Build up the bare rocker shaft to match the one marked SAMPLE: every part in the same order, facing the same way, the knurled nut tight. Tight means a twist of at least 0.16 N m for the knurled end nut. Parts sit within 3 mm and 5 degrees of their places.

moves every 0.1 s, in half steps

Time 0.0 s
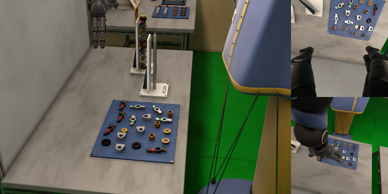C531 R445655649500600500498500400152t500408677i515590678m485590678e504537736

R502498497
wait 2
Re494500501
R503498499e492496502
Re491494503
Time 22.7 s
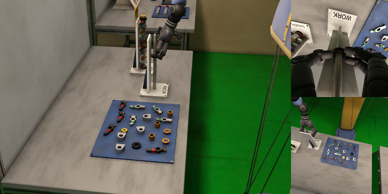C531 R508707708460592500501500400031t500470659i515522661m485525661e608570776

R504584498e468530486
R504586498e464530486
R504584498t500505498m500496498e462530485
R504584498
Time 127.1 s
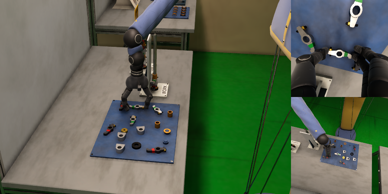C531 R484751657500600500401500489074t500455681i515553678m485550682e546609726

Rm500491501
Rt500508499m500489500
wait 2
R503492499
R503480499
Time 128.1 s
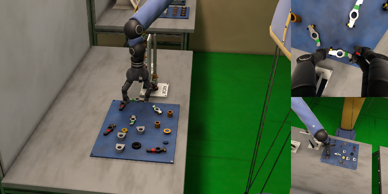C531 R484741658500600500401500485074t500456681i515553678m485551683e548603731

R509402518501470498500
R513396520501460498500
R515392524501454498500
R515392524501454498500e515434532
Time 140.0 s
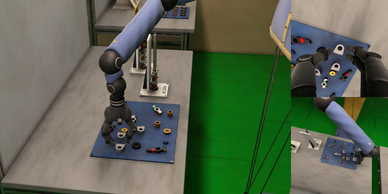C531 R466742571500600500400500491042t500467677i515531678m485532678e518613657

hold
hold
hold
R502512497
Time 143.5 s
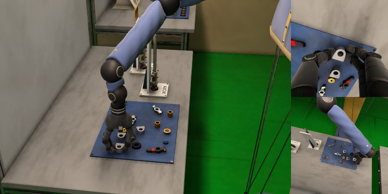C531 R467750571500600500400500490031t500475679i515531678m485527681e520617655

R504452505500498500500
R508438520500490500500e487462530
R513430538501484498500
R520428561501476498500
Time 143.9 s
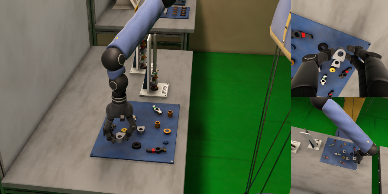C531 R468737576499600500401499484031t500475679i515531678m485527681e518609663

R524432576501470498500
R526436580499470497500
R528436581499468497500e510448586
R527436583501468498500e512444583
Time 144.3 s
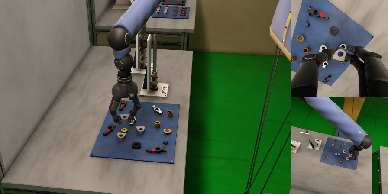C531 R473724593499600500408499462031t500475679i515531678m485527681e519598684

R525434581501468498500e516444580
R528434581501468498500
R527434583501468498500
R527436583501468498500
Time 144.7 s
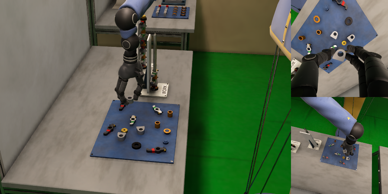C531 R479710612499600500419499441031t500475679i515531678m485527681e525586703

R525436581501468498500
R526436580502468497500e535450571
R525434581502468497500e539448571
R526436580501468498500e545450573
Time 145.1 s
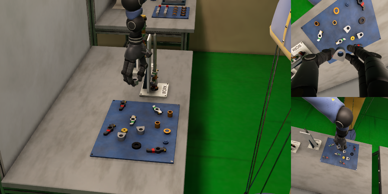C531 R484696630499600500436499423031t500476679i515531678m485527681e533575720

R526438580501468498500
R525434581501468498500
R525434581501468498500
R527436583501468498500
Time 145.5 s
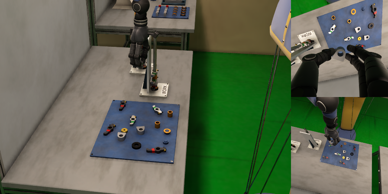C531 R489683648499600500456499410031t500476679i515531678m485527681e545566736

R528436581501468498500
R528438581501470498500e562462555
R527440583501470498500e565460555
R527446585501470498500
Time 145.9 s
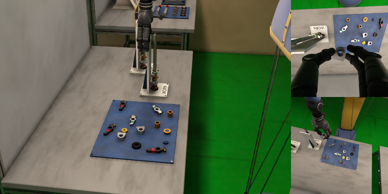C531 R495670667499600500479499402031t500475679i515531678m485527681e559557750

R528452588501470498500
R531462595501472498500
R529468594503476499500e576488548
R531478595503478499500e575476542
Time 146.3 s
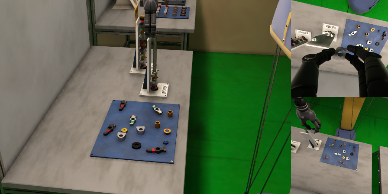C531 R501662687499600500500500400031t500475679i515531678m485527681e577554762

R530484592501478498500e574480540
R527494585501480498500e564478530
R527510575501484498500e554488524
R517518547502490501500
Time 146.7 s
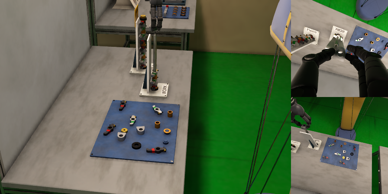C531 R507661707500600499515499401031t500475679i515531678m485527681e591549769

R508524517
R503520499
R501510496
hold
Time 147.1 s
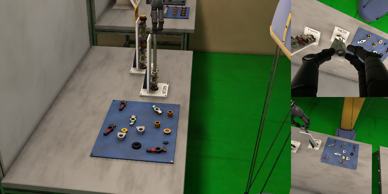C531 R507666709500600500517500401031t500475679i515531678m485527681e593551770

hold
hold
hold
hold
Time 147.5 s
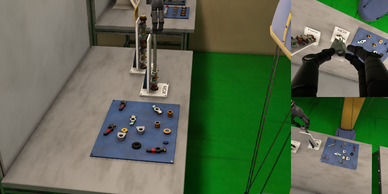C531 R508666710500600500516500401031t500475679i515531678m485527681e593551770

hold
hold
R502496497
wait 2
R504504498
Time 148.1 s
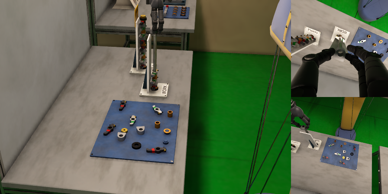C531 R507666709500600500517500401031t500475679i515531678m485527681e593551770

R507514497
R507518497
R502518497
R501516498500500500500
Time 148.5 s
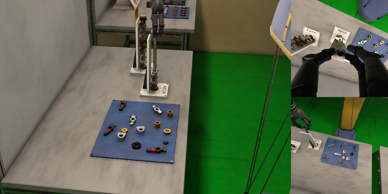C531 R508670709500600500517500401031t500476679i515531678m485527681e592553770

R501512498
R502510497
R502510497
hold
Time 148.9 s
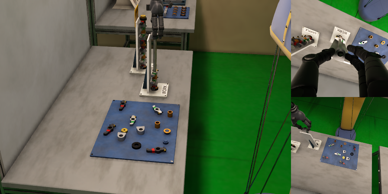C531 R508674709500600500517500401031t500476679i515531678m485527681e591554769

hold
hold
R502498497
R502500497
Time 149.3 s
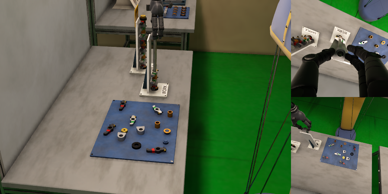C531 R508674709500600500517500401031t500476679i515531678m485527681e591554769

R504512498501500506500
R504528498502500511500
R507540497502500518500e532522514
R508546498501500527500e548524522
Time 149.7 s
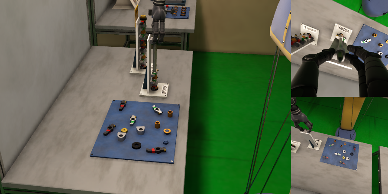C531 R508680709493600501516503401031t500476679i515531678m485527681e594557771

R509548497503500531500
R509546497504500534500
R509550497502500533500
R508548496503500531500
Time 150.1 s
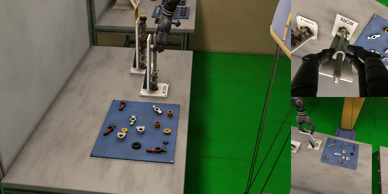C531 R509693709468595504515510402031t500476679i515531678m485526681e605563775

R507560497503500524500
R506574499500500514500
R504580498e491526496
R502578497
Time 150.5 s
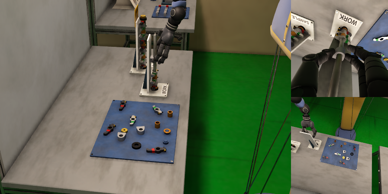C531 R509710709461592506514512402031t500475679i515531678m485526681e605569775

R501566498
R504556498e495534497
R506538499e502532497
R506526499
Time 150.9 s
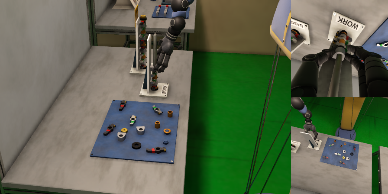C531 R509721709460592505514512402031t500476679i515531678m485526681e602576774

R501514498
R501508498
hold
hold
hold
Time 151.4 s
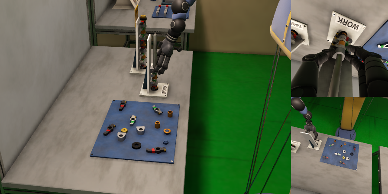C531 R509724709460592505514511402030t500476679i515531678m485526681e602577773

Rt500497499i500505500m500504500
hold
Rm500504500
Rt500496499i500505500m500503499
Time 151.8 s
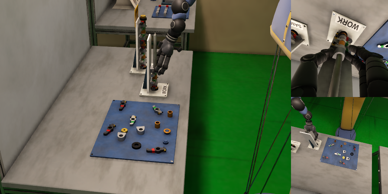C531 R509724709460592505514511402037t500473678i515536678m485530681e602577773

Ri500505500m500503499
Rt500497499i500505500
Rt500496499i500504500m500503499
Rt500496499
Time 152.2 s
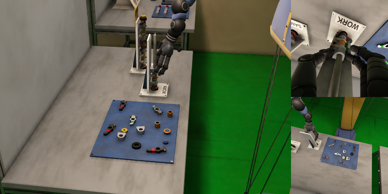C531 R509724709460592505514511402046t500469677i515541678m485533680e602577773

Rt500495500m500503499
Rt500495500
Rt500494500m500503499
Rt500495500
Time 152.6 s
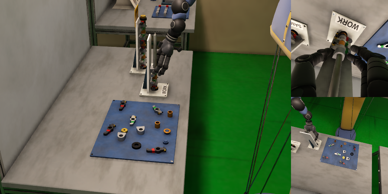C531 R509724709460592505514511402054t500462677i515542678m485536679e602577773

Rt500495500m500503499
Rm500504500
Rm500504500
Rm500504500
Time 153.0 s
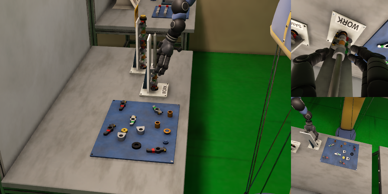C531 R509724709460592505514511402059t500459677i515542678m485539678e602577773

R503496499m500504500
hold
R501496498
hold
R509494497t500491500i500507500m500507500
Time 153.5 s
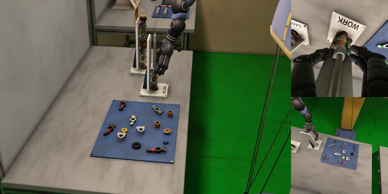C531 R509723709460592505514511402061t500458677i515542678m485543678e602577773

R522490495t500483500i500515500m500515500
R539484492
R554478490
R553480470499502497500
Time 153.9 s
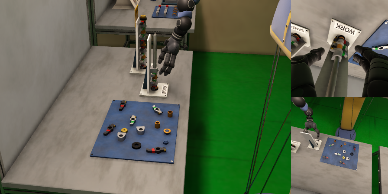C531 R518720708460592505514511402091t500442677i515556678m485557678e608576775

R539488437497504493500e471500490
R516500410496506488500i500501500
R494508397496510485500
R484512391495510482500
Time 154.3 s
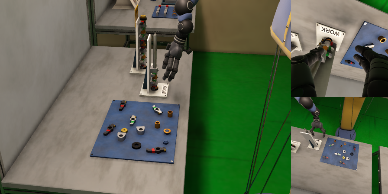C531 R521721688468595504509507401093t500442677i515557678m485557678e594578770

R480512393497510483500e371516434
R475510397497510483500e376514427
R461510400496510485500e383514423
R449512406496512488500
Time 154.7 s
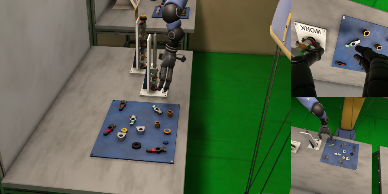C531 R514724667479598502502503400093t500442677i515557678m485557678e567581755

R435512414498512489500
R429512419497510491500
R424510423497510493500e423516420
R423510428497510493500e427514418
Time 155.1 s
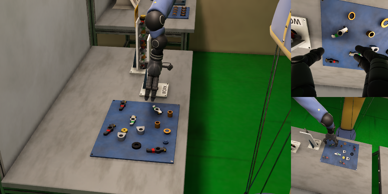C531 R498728649486599502494501400093t500442677i515557678m485557678e548586737

R420510425497510493500
R422512426499510494500
R423510428499510494500
R424512426500510493500e445522409
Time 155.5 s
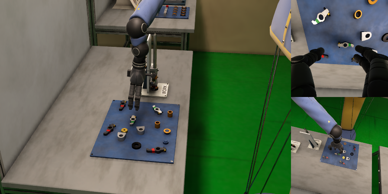C531 R483730636491600501487500401093t500442677i515557678m485557678e534590718

R423512425499512494500e449522406
R422510426499510494500e453520404
R423512428499510494500e456522399
R427514430499510494500
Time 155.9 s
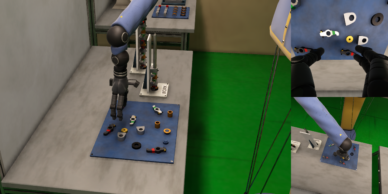C531 R465734620497600501479500402093t500442677i515557678m485557678e523594696

R435518438499510494500
R452526454499508497500
R471534471
R489530488
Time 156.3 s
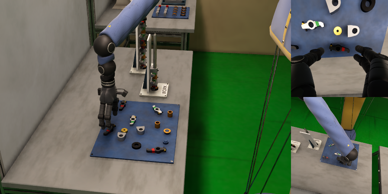C531 R454741609501600500473500404093t500442677i515557678m485557678e519600679

R499522497
R503510499
hold
hold
